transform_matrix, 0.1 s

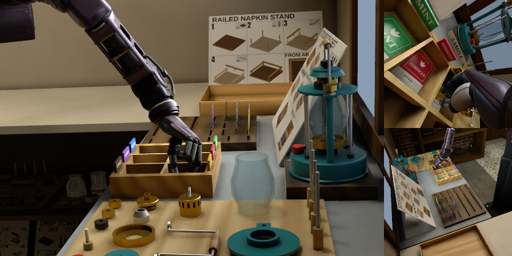R 220 -597 859, -37 -20 -91, 68 -72 -12, 9, tips 13 29 104, 21 51 106, 5 50 106, -8 34 55, -18 33 50. Base. Camera -390 -1686 1263, 49 84 -24, 85 -52 -6
matrix: 0.631 0.685 -0.366 0.220 0.667 -0.719 -0.195 -0.597 -0.396 -0.121 -0.910 0.859; gripper: 0.009; thumb: 0.013 0.029 0.104; index: 0.021 0.051 0.106; middle: 0.005 0.050 0.106; ring: -0.008 0.034 0.055; little: -0.018 0.033 0.050
base: 0.000 0.000 0.000

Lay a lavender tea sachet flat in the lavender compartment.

matrix: 0.631 0.684 -0.366 0.219 0.667 -0.719 -0.195 -0.597 -0.396 -0.121 -0.910 0.885; gripper: 0.008; thumb: 0.013 0.028 0.104; index: 0.020 0.049 0.105; middle: 0.005 0.049 0.106
